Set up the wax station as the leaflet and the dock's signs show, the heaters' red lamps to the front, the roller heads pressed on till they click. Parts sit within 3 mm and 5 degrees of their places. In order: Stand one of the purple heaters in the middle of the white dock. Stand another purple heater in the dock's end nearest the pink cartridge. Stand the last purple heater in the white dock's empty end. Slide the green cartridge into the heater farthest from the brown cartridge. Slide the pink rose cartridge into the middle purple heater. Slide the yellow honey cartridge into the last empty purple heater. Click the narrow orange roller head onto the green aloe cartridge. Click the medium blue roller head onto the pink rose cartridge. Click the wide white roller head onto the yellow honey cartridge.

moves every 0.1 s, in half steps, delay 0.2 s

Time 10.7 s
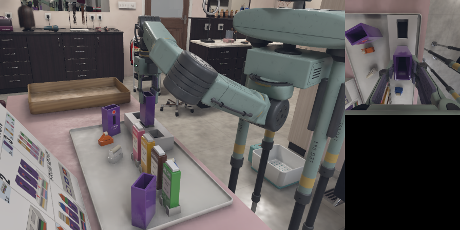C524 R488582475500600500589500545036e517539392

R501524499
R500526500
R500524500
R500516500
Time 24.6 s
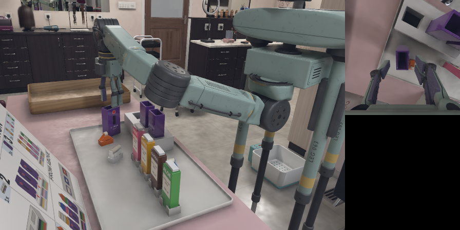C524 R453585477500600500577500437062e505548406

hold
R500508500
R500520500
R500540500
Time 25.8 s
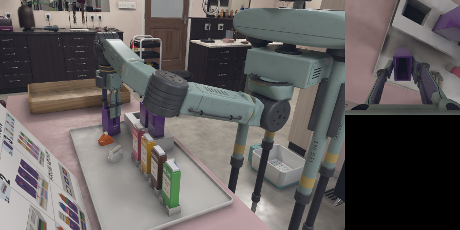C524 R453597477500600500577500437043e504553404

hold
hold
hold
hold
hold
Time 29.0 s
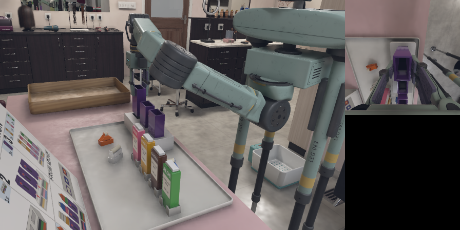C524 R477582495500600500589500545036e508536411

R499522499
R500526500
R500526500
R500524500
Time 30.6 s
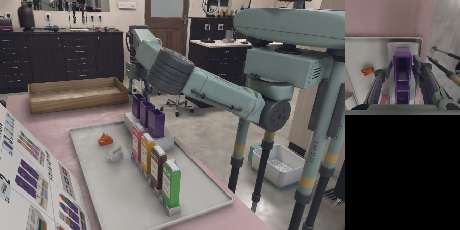C524 R477591494500600500589500545050e506540409

R501484499
R500468500
R500452500
R500452500
R500470500
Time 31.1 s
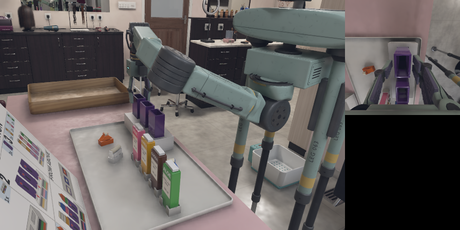C524 R477588494500600500589500545050e507539410

R502488486
R510498463
R519500431
R527500405
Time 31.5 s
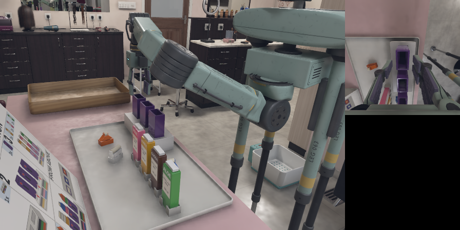C524 R478581492500600500589500545050e509536407

R532500388
R533500384
R534500382
R533500381
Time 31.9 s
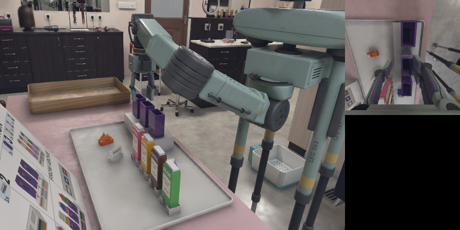C524 R483581475499600500589500545050e518537393

R531500382
R534500379e581538425
R534500379e597520435
R534500379e609508443
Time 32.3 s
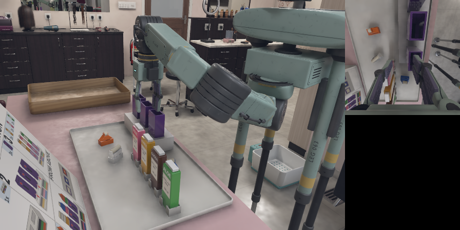C524 R491581447499600501589500545050e538545370

R534500379e618492456
R533500381e616498465
R533500381e616492476
R533500381e607498484
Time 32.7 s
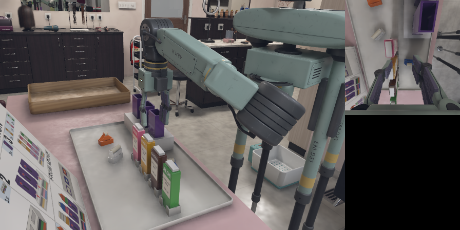C524 R497581425499600501589500545050e556546361

R534500382e602494492
R532500388e591496499
R527500405e567502501
R521500424e547504502
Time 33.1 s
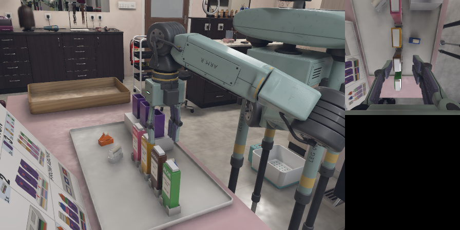C524 R505581397500600501589500545050e585545357

R514500446e534490507
R510500466e526480510
R506500481e516482509
R501500493
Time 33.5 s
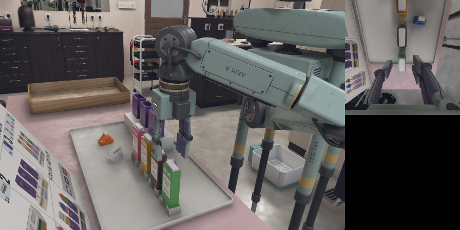C524 R509581383500600501589500545050e592545358

R500500497
hold
hold
R500508500
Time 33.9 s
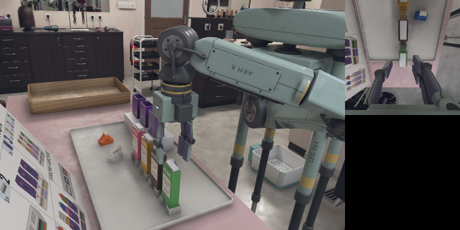C524 R509581380500600500589500545050e594543359

R500518500
R500536500
R500550500500498500481
R500542500
R501526501500500500500
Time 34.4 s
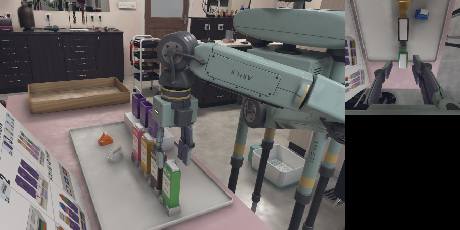C524 R510585380500600500589500545050e595545358

R500512500
hold
hold
hold
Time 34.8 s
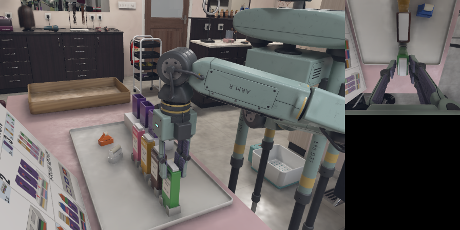C524 R510591380500600500589500546031e595548357

R499498501500500500485
hold
R500500500
hold
hold
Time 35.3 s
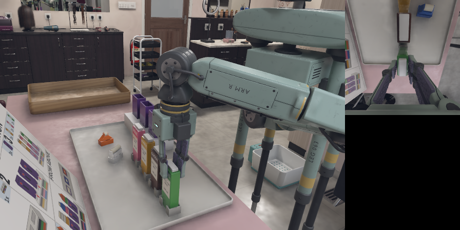C524 R509591380500600500589500545024e595548357

hold
R500496500
R500486500
R500464500
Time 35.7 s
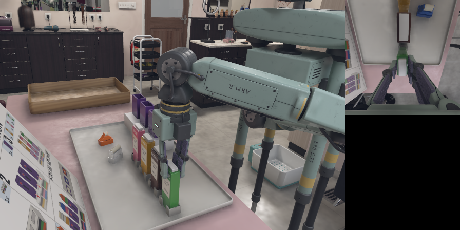C524 R509591380500600500589500545024e595548357

R500434500
R500412500
R500402500
R500400500
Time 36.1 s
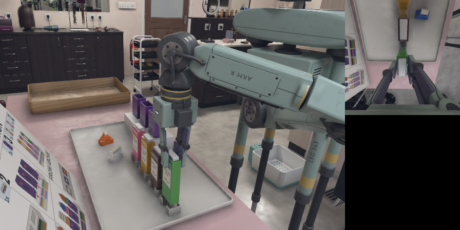C524 R509581380500600500589500545024e594545358

R499402501
R495414517
R488440543
R479466573
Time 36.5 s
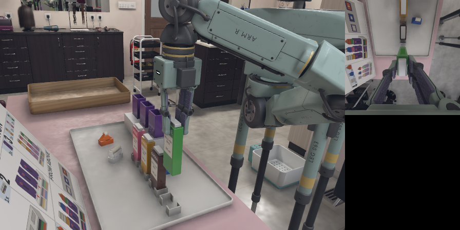C524 R509560381500600500589500545024e591535362

R469486599
R467498613e434484510
R467500619e424490509
R466500621e410496513
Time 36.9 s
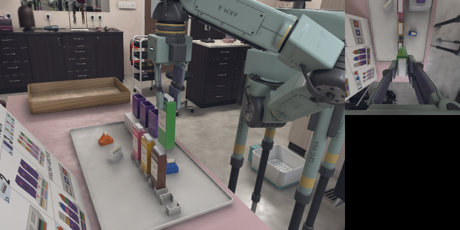C524 R504554398500600499589500546024e584527366

R465500622e400500517
R466502621e392508523
R466500621e387508532
R465500622e393500546
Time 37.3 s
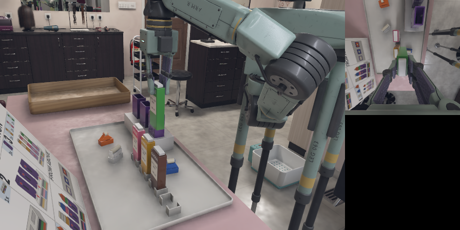C524 R496554426500600499589500545024e559526371

R464500619e398500556
R465500622e391510566
R464500619e403506574
R466500620e406508582
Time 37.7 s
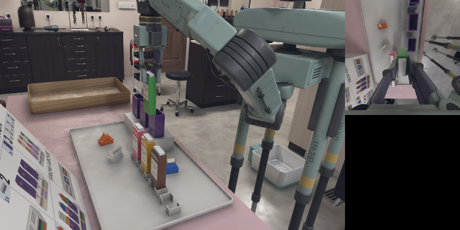C524 R490554449500600499589500545024e542525379

R466500618e416508589
R466502618e432498595
R467502613e451490596
R473498595e460496583
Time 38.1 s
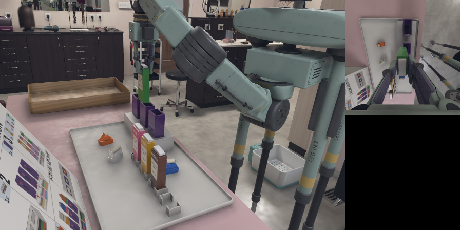C524 R483554474501600500589500545024e522527397

R479498570e462514563
R485504540e471522538
R491508522
R496510510
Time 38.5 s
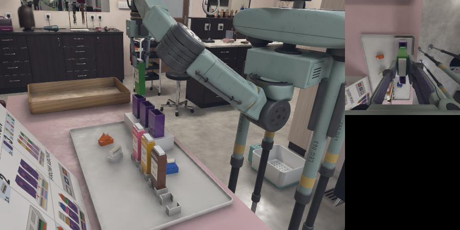C524 R478554493500600500589500545024e512527415

R497506503
R499504499
hold
hold
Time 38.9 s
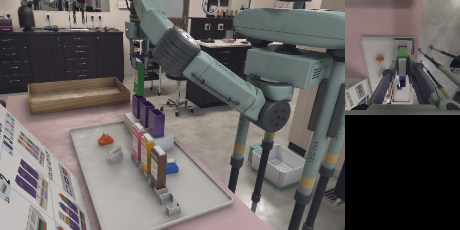C524 R477556495500600500589500546024e510529418

hold
R500504497
R500508494
R500512497
R500512500
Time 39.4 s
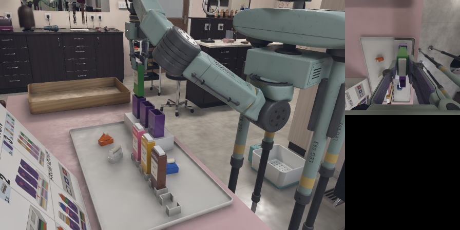C524 R477557494500600500589500545024e510529417

R500510500
hold
hold
hold
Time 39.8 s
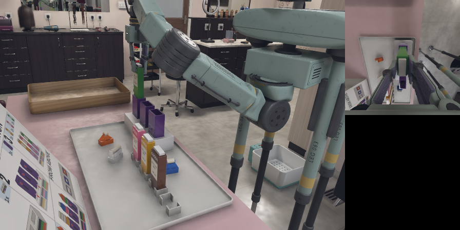C524 R477558494500600500589500545024e509530416

R500512500500502500500
R500526500
R499546499
R499564499
R499576499
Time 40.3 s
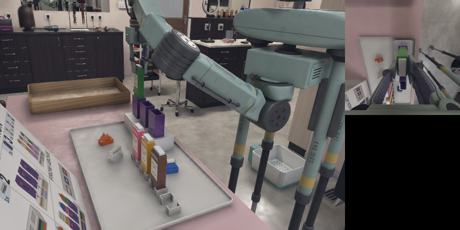C524 R477560494500600500589500545024e509531416

R499578499
R500574500
R499564499
R499548499
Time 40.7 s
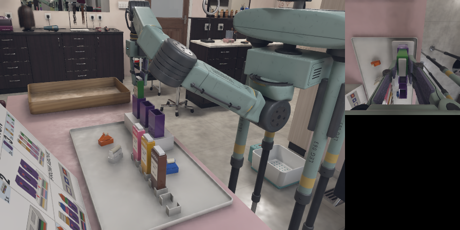C524 R477573494500600500589500545024e507537412

R499532499
R499520499
R499518499
hold
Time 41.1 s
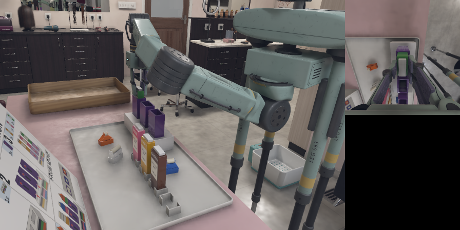C524 R477581494500600500589500545024e506540411

hold
hold
R499508499
R499504499499500499514
R500502497
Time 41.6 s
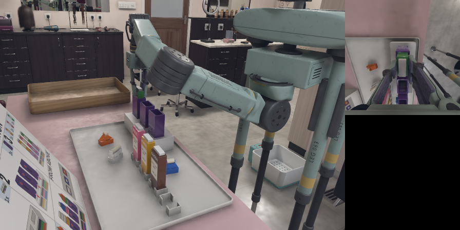C524 R477582494500600501589500545024e506540411

hold
hold
hold
hold
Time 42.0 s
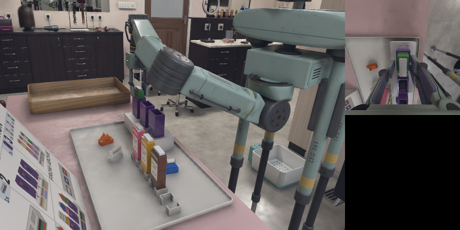C524 R477582494500600500589500545038e506540410

R499498501
R500490500
R500478500
R500450500
R500430500500500500510
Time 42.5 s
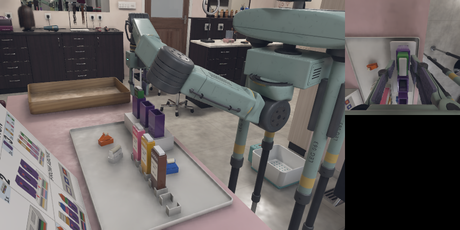C524 R477580494500600500589500545038e506540411

R502436489
R503454473
R506476437
R510492406
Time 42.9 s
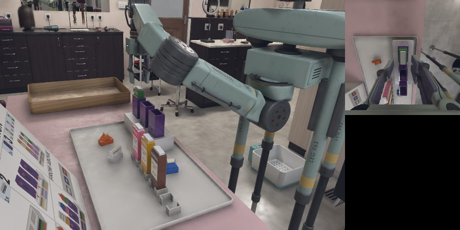C524 R477568492500600500590500545046e508534413

R513500385e540522406
R514500378e547528404
R514502378
R514506375
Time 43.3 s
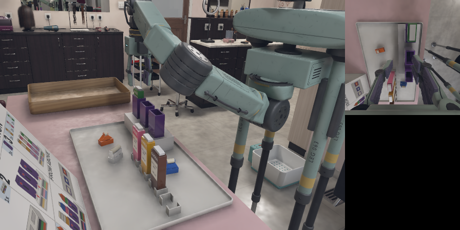C524 R480566472500600500589500545048e515536398

R514520375e581512414
R513540385e583516421
R511552407e572516439
R507558430e562512453
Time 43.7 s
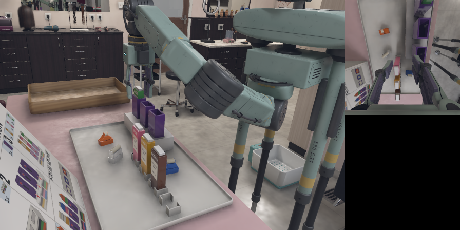C524 R483569446500600500589500545048e529541379

R505546453e541510470
R504530471
R501516484
R500506492
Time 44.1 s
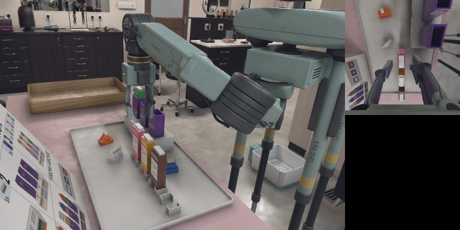C524 R484579432500600500589500545048e542544368

R500502497
hold
hold
hold
R500508500
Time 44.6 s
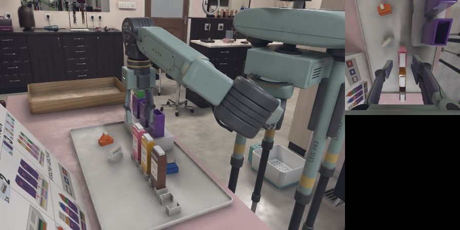C524 R484581431500600500589500545048e543545367

R500518500500498500500
R501538499
R500550500500500500483
R499542499
R500526500
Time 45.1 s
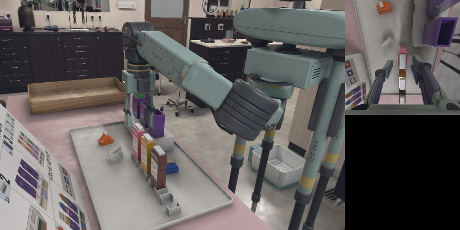C524 R484585431500600500589500545048e543547366

hold
hold
R500500500
hold
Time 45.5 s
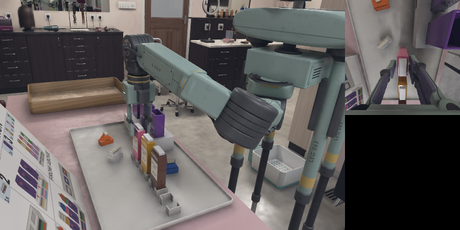C524 R484591431500600500589500545031e543550365

hold
hold
R500500500500500500484
hold
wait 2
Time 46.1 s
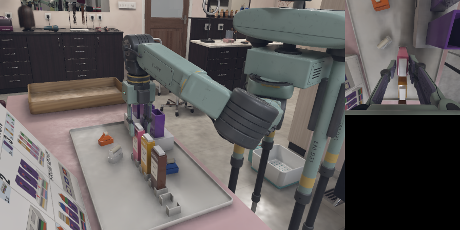C524 R484591431500600500589500545029e543550365

hold
hold
R500496500
R500486500
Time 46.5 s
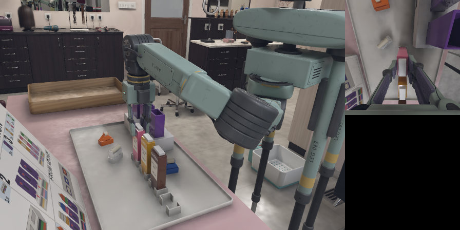C524 R484591431500600500589500545024e543550365

R500466500
R500438500
R500414508
R501404525
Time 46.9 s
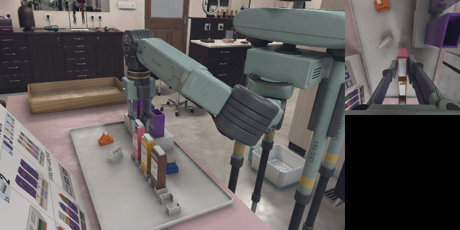C524 R484586431500600500589500545024e543549366

R502404551
R502404583
R505412610
R507434617
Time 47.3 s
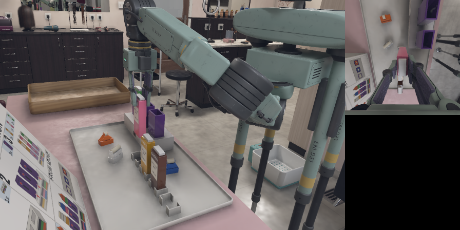C524 R485566438500600500589500545024e541538372

R507458614e444470573
R505482607e438496568
R503498589e452498556
R504502564e466500540
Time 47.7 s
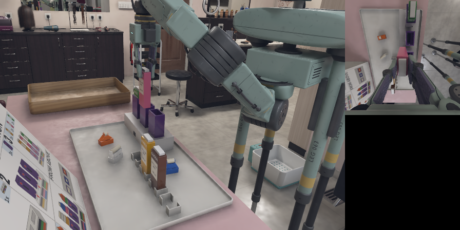C524 R486553466500600499589500545024e526526392

R503502538e473512524
R501508520e476522511
R499510507e485518502
R500508503e493510499
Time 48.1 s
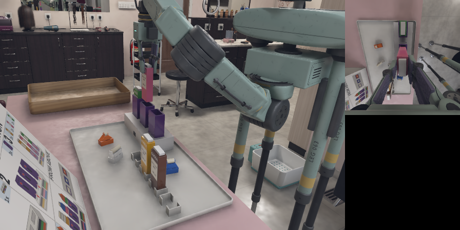C524 R487554475500600500589500545024e520528399

hold
hold
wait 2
R501504499
R503510497
